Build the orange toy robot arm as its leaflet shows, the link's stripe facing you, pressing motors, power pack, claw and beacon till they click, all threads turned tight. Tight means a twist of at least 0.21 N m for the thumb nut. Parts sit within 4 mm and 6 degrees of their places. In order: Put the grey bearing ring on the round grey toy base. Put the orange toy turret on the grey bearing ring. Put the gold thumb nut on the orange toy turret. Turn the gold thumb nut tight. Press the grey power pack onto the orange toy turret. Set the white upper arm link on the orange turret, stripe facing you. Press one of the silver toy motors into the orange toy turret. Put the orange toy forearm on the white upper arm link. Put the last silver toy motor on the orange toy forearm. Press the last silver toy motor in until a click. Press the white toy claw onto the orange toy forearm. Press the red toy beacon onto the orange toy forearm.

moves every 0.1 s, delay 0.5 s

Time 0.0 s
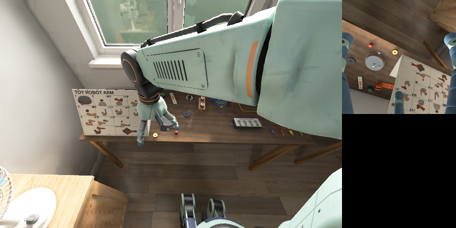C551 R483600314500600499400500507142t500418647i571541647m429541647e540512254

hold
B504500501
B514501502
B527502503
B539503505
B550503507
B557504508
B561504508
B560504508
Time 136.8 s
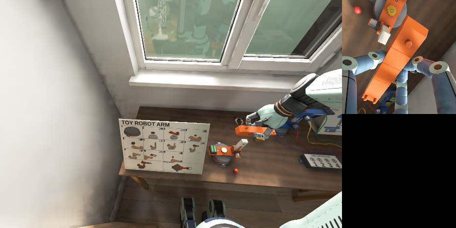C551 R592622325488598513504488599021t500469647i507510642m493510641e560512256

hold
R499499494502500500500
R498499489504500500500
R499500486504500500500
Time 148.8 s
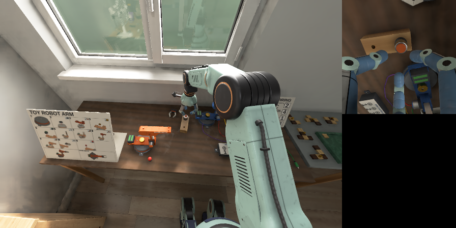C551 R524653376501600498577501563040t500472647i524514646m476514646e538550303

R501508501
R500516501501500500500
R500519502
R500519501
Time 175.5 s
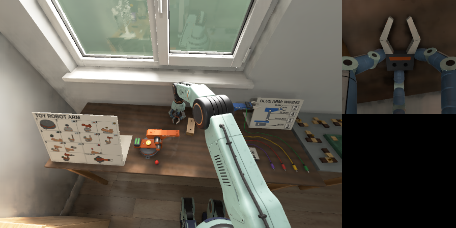C551 R511679388500600500433500574041t500468647i530518647m484509647e530577313

hold
hold
R500486499
R500471497500498500500i480480490m513492493
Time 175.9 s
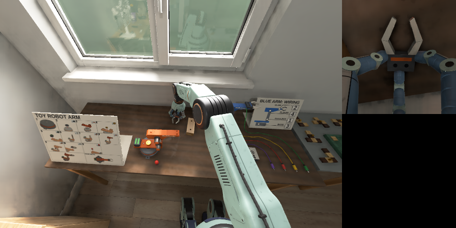C551 R511679388500600500433500574036t500473647i526520647m484509645e530577313

R499462492500492500500
R498463486500486500500
R497467482500483500500t500520492i479479489m514492493
R496472480500482500500t500523490i476478487m516491491
R496474479500481499500t500521491i478479488m514492492
R497474479500481499500t500523490i476478487m515491491
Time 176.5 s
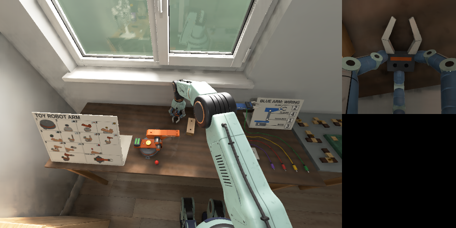C551 R511672388500600500432500574036t500472647i526519647m485509645e531572312

R497475480500482500500t500525489i474476485m518490489
R497475481499482500500t500526488i473475483m519489488
R497475480499481499500t500520492i480479489m512493494
R497476480500482499500t500521491i478478488m513492493
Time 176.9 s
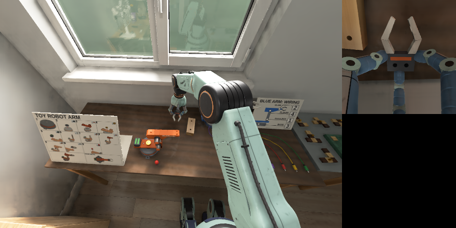C551 R509658381499600501417499555036t500472647i527519647m485509645e531556305

R497476479500482499500t500520492i480480489m510494495
R497478479499482499500
R497481480499482500500
R497483480500482500500i480479489
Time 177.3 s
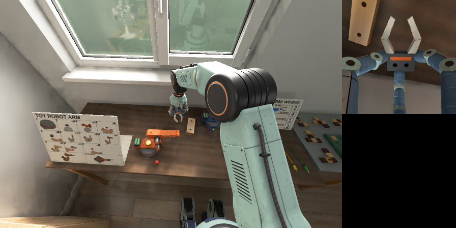C551 R508647371499600501404499529035t500473647i527519647m486509644e532544297

R497484480500481499500
R496486480500481499500
R497489480499482500500
R497490479499482499500
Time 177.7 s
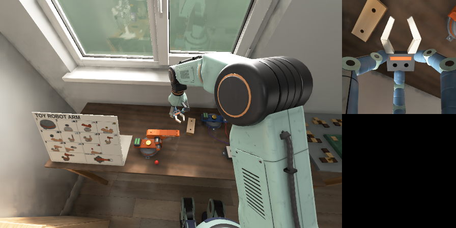C551 R507637364500600502400500505036t500472647i527519647m485509644e533534289

R497491479500482499500
R497491479500481499500
R496491480500481500500
R496492480500482500500
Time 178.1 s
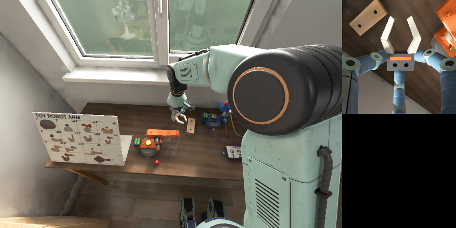C551 R505629354501600502404501473036t500472647i527518647m485509645e535527281

R497492480499482499500i480478489m509494496
R497492480499482499500
R497495480500482499500
R497499481500482499500
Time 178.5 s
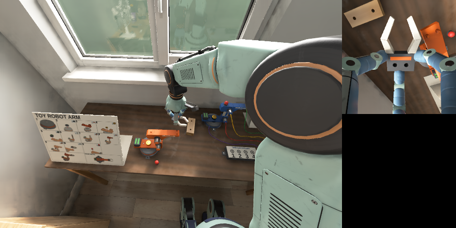C551 R504625344501600502415502447036t500472647i527518647m485509645e536521273

R497512487499487500500
R498523493499493500500
R499518497
R500506499500499500500
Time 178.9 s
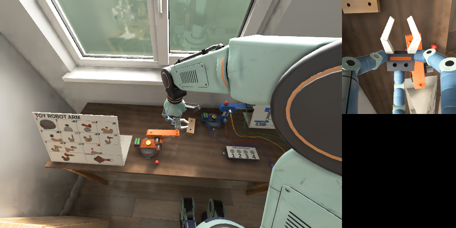C551 R503622336501600502431502428036t500472647i527518647m485510645e538517266

Rt500521491
hold
R501500500m508495496
R505502500500502499500
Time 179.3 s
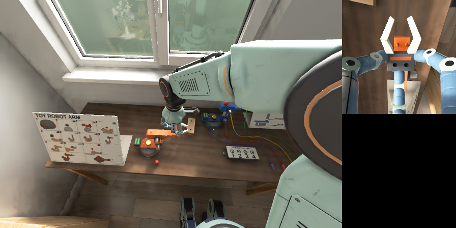C551 R501626329501600502449503414036t500472647i527518647m485510645e538516265

R509504499500504498500
R510505499500503498500
R508505500
R505504500
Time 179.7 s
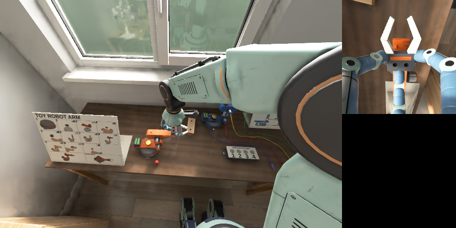C551 R501628329501600502450503413036t500472647i527518647m485510645e538517265

R501503500
R500503500
R500503500
R500503500t501521491i480477488m507495497
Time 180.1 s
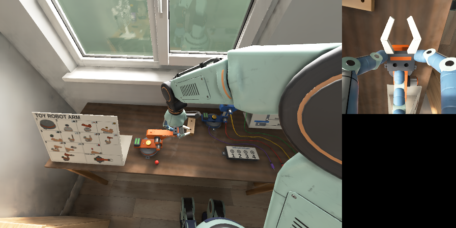C551 R505629329503600502447504415036t500472647i527518647m485510645e538516265

R500503500
hold
hold
hold
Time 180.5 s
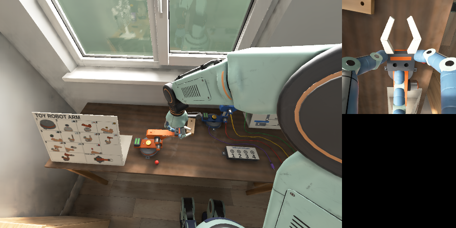C551 R506631329503600502447504415036t500472647i527518647m485510645e538517266

R500502500
R500504500
R500506500
R499506500
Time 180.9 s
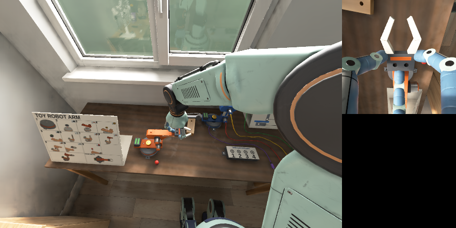C551 R506632329503600502447504415036t500472647i527518647m485510645e538517267

R499507500t501522491i479477487m508495496
R499509500t501524489i476476485m509494495
Rt501526488i473475484m511493494
Rt501528487i472476483
R497501500t501528487
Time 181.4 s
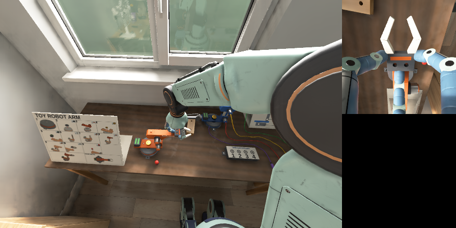C551 R506633329503600502447504415036t500472647i527518647m485509645e538518267

R497496500t501528487
R498494500
R500492499t501525489i476476486m508494497
R501491499t501521491i481479489m503497499
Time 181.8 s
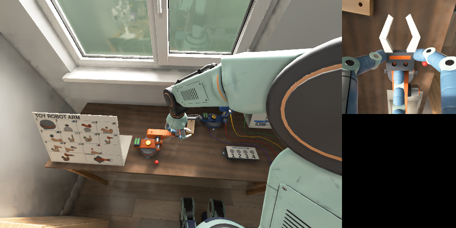C551 R506635329504600503447504415035t500471647i528516647m487508643e537518268

R500492500t501521491
Rt501523490i478476487m508494495
Rt501526488i474474483m512493493
R502497500t501527488i473473483m514491492
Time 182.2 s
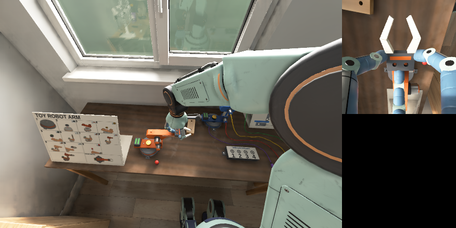C551 R506633329504600502447504415036t500472647i527518647m486509645e538517267

Rt501527487i474473483
R502498500t501526487
R501502500t501526487
R501506500t501520492i477482489m510494495
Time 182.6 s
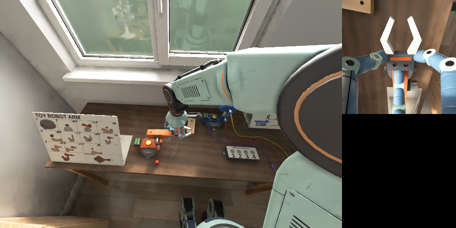C551 R506631329503600502447504415037t500472647i527519647m484510646e539517266

R501505501t500507498i493492498m503498499
Rt500499500i501500500m499501500
Rt500497500i503501500m497502500
Rt500495499i503502499m495503500
Rt500487499i511504499m482510500
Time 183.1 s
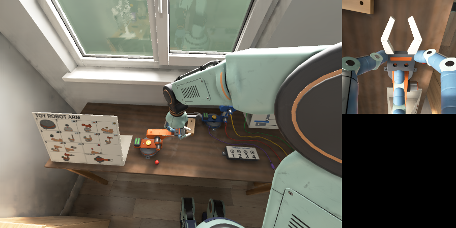C551 R506632329503600502447504415036t500473647i527519647m485509645e538517266

Rt500489500m483509501
Rt500494500i505500500
Ri498497500
Rt500501500
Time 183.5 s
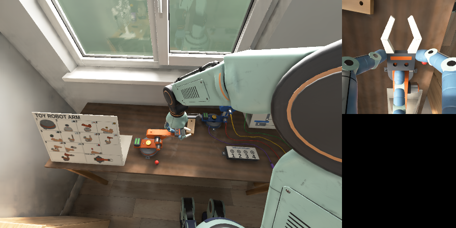C551 R506633329503600502447504415042t500470647i529521647m483511646e538517267

hold
hold
hold
hold
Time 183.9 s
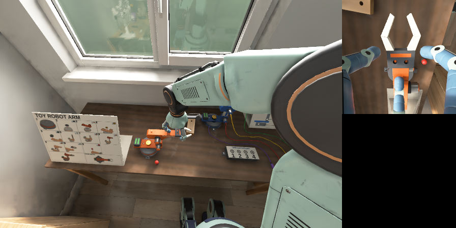C551 R506633329503600502447504415067t500459647i538523646m466520646e538517267

R499488499
R496476497t500506500i495497500m505497500
R487475488501504501500t500512500i490494500m510494500
R476483478500509501500t500512500i490494500m510494500
R469496471500511501500t500503499i497498499m503498499
R465507469500512502500t500509497i488493496m512493496
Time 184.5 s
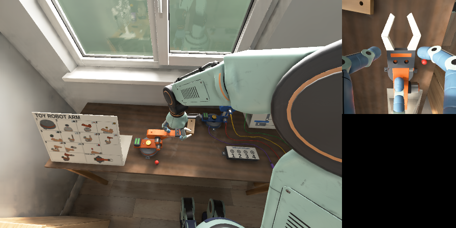C551 R506633329503600502447504415064t500460647i535521647m466520647e538517267

R464513468500513502500t500504499i496498499m504498499
R466516470500512502500t500511497i488493496m512493496
R471525474500510502500t500497502i503502502m497502502
R477536480500508502500t500503500i495497499m505497499
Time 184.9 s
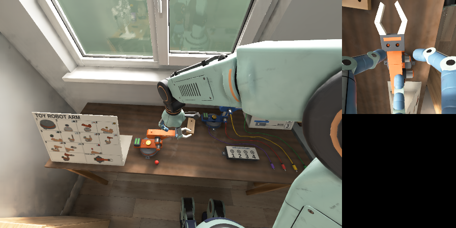C551 R500624324503600503442504419045t500470647i527516647m473516647e539514261

R487544489500505502500t500495502i506503503m494503503
R495548495i504502502
R499549499t500496501
R499548500
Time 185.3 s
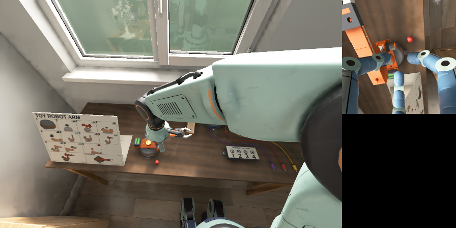C551 R485628310502600503427504431028t500478645i519511644m481511644e535514259

R500541501
R500531501
R501517501
hold
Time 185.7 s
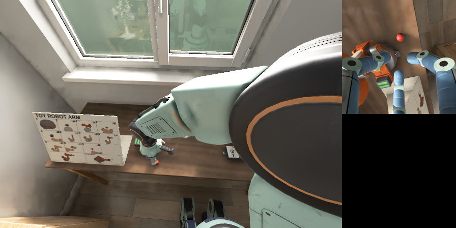C551 R478646304501600504422503438032t500475646i521512646m479512646e525520266

R500500500
hold
R500502500
R500508500
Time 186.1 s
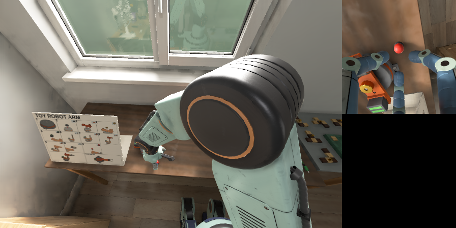C551 R478664304500600503422502437036t500474646i523513647m477513647e516528275

R500515500
R500518500
R500518500
R501517500
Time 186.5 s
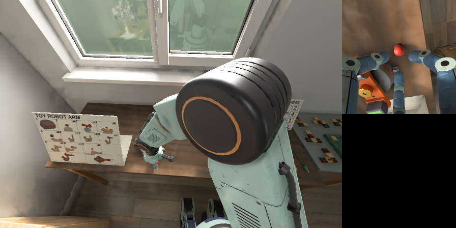C551 R478666305500600504422502437036t500474646i523513647m477513647e516529275

R501515501
R500508501
R500502500
hold
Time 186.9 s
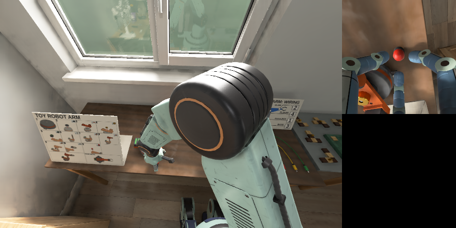C551 R478671304500600503422502437036t500474646i523513647m477513647e513533278

Rt500505500i496497500m505497500
hold
Rt500505500i495497500
Rt500505500i495498500m505497500
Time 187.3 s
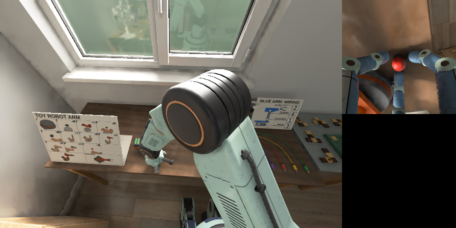C551 R479677305500600503422502437036t500474646i523513647m477513647e511537281

Rt500504500i495498500m505497500
Rt500505500i495497500m505497500
Rt500505500i495497500m505497500
Rt500503499i495497498m505497498
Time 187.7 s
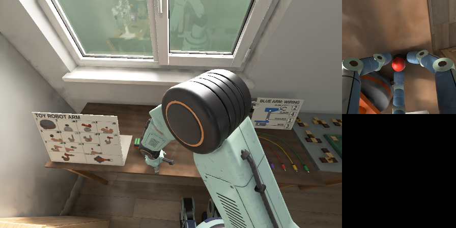C551 R479677305500600504422502437028t500478646i520511647m481511647e511536281

Rt500511494i485491491m515491491
Rt500518489i476486483m524486483
Rt500521488i474485481m526485481
Rt500520489
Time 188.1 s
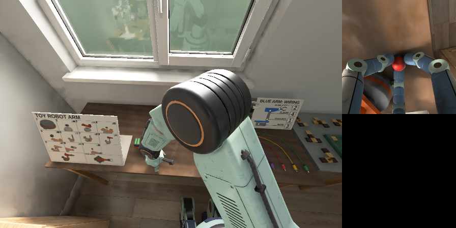C551 R479677305500600504422502437019t500482647i515509647m485508647e511536281

hold
Ri476485482
hold
R500498500
R500487500
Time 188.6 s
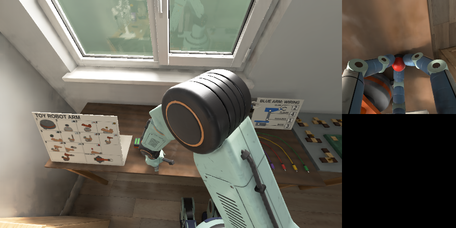C551 R479677305500600504422502437015t500484646i513508646m487507647e511536281

R501474500
R504462499500502500500
R506455498500504500500
R509451498499506500500
R511451498499507501500
R511452499500508501500
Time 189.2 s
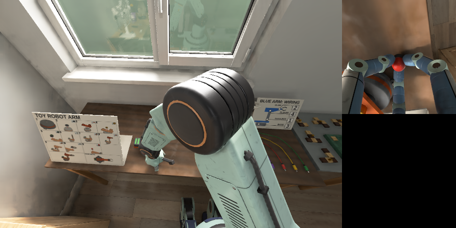C551 R479675305500600504422502438014t500484646i513508646m487507646e512535280

R509451502500509500500
R504454510500510500500
R498456520500511500500
R491464529499510500500
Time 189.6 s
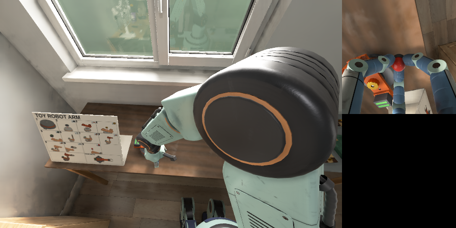C551 R481656304500600504419502442014t500484646i513508646m487507646e522523270

R484473536499510500500
R481482540500510500500
R480489540501510501500
R485505529501507501500
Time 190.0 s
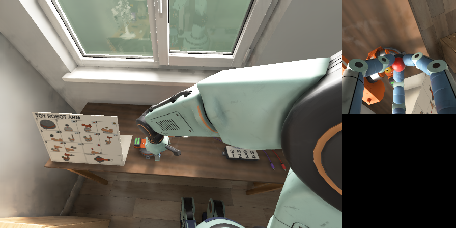C551 R484635306499600504411501453014t500484646i513508646m487507646e534515260

R492519515
R496516506501501500500
hold
hold
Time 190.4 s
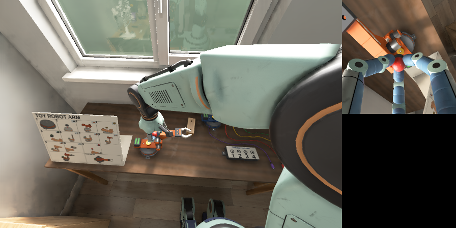C551 R479622320499600504405500468014t500484646i513508646m487507646e532517263

hold
R500506500499500500500
R499510501498500500500
R499509501
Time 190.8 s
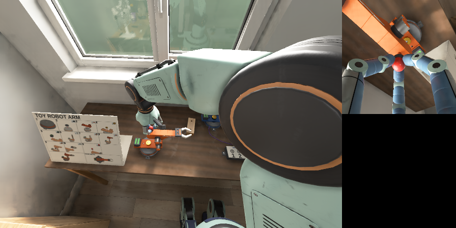C551 R474626329499600504403500474014t500484646i513508646m487507646e526521270

R500505501
R500504500
R500504500
hold
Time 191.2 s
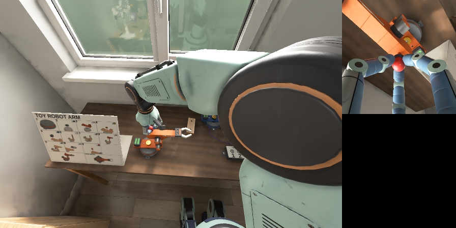C551 R474627329499600504403500474014t500484646i513508646m487507646e526522270

hold
R500500500
hold
hold
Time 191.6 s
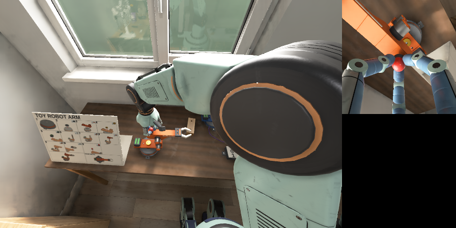C551 R474630329499600503403500474014t500484646i513508646m487507646e525523272

R500502500
R500504500
R500505500
R500506500
R500507500
R500508500
R501508499
